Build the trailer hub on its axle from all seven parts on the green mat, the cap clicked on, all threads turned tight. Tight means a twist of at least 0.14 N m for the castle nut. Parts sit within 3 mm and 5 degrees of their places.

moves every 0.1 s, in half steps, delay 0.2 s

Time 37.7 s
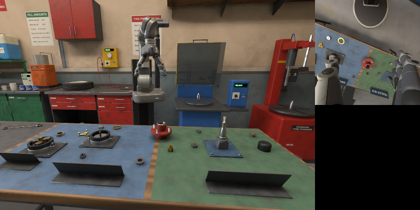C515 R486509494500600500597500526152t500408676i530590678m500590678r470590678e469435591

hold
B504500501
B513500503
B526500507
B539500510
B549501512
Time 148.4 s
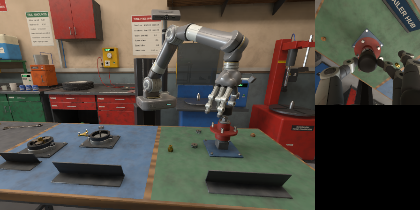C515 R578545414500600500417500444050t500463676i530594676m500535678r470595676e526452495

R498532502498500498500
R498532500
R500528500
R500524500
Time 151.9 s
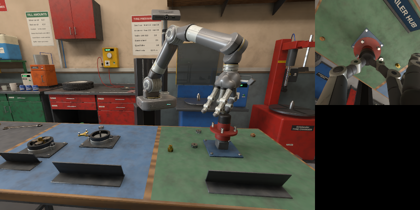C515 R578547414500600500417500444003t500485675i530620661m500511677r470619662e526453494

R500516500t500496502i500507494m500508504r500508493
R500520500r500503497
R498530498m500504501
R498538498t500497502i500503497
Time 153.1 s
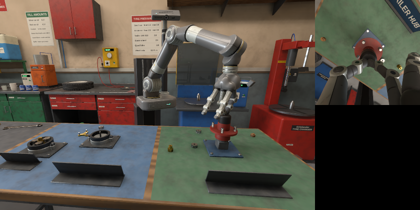C515 R579548415502600500418502443000t500489671i530615665m500507674r470618662e526453494

R494518495t500504499i500502498m500488493r500499500
R495496490t500481504i500509493m500516502r500508494
R504462480t500465505i500510492m500537504r500512491
R518428472t500466504m500538504r500512491
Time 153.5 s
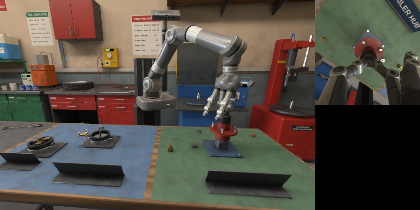C515 R579548415502600501418502443000t500490671i530610669m500506674r470611668e526453494

R527426464i500507495
R532446455i500505496
R528468457i500505496
R521484468i500507494m500501500
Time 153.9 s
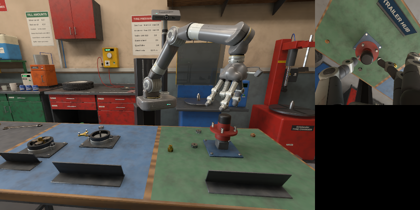C515 R581538410500600500417500444056t500460676i530614666m500539678r470623658e529456491

R511492485
R502498496t500499500
hold
hold
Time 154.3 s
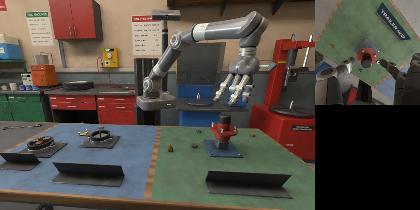C515 R587531402500600500417500444069t500453676i530623658m500545678r470625657e533462484

hold
hold
R500500500
hold
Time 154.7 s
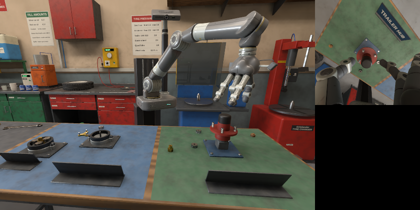C515 R586531402500600500417500444069t500453676i530624657m500545678r470625657e533462484

hold
hold
hold
hold
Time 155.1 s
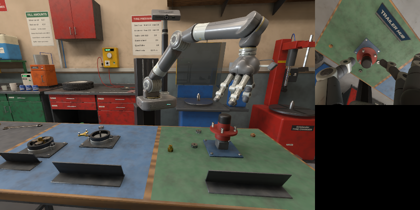C515 R586531402500600500417500444069t500453676i530624657m500545678r470625657e533462484

hold
hold
hold
hold
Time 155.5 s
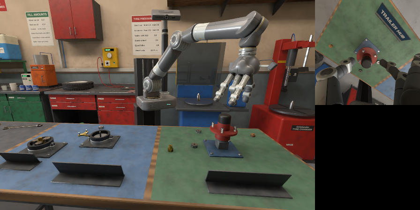C515 R586531402500600500417500444069t500453676i530624657m500545678r470625657e533462484

done
